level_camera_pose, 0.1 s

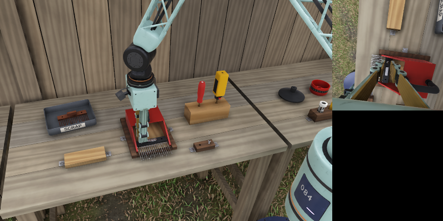R -68 750 810, 0 100 0, -31 0 95, 22. Base. Camera 825, 2 61 79, 100 -3 0
R483687452500600500469500595022 B500500500

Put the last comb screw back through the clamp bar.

R491683453500600500469500595022
